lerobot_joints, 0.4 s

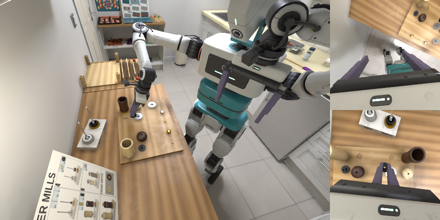R joints 109 58 -119 121 -110 78 103, 460 -314 97, 29 -23 -93, -61 -79 0, 14. L joints 145 34 -106 102 137 -98 65, 346 139 382, 0 0 -100, 0 -100 0, 128. Torso joints 394. Base. Camera 774 202 719, -53 -46 -71, -69 73 4
{"right_j1.pos": 109.5, "right_j2.pos": 57.8, "right_j3.pos": -119.4, "right_j4.pos": 120.8, "right_j5.pos": -109.7, "right_j6.pos": 78.1, "right_j7.pos": 103.1, "right_grip.pos": 11, "left_j1.pos": 145.0, "left_j2.pos": 34.4, "left_j3.pos": -105.7, "left_j4.pos": 102.2, "left_j5.pos": 136.8, "left_j6.pos": -98.1, "left_j7.pos": 64.8, "left_grip.pos": 100, "t1.pos": 393.8, "forward.pos": 0.0, "left.pos": 0.0, "turn_left.pos": 0.0}

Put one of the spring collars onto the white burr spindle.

{"right_j1.pos": 109.8, "right_j2.pos": 51.9, "right_j3.pos": -114.4, "right_j4.pos": 101.0, "right_j5.pos": -102.0, "right_j6.pos": 76.9, "right_j7.pos": 85.7, "right_grip.pos": 5, "left_j1.pos": 145.0, "left_j2.pos": 34.4, "left_j3.pos": -105.7, "left_j4.pos": 102.2, "left_j5.pos": 136.8, "left_j6.pos": -98.1, "left_j7.pos": 64.8, "left_grip.pos": 100, "t1.pos": 393.9, "forward.pos": -0.1, "left.pos": 0.0, "turn_left.pos": 0.0}
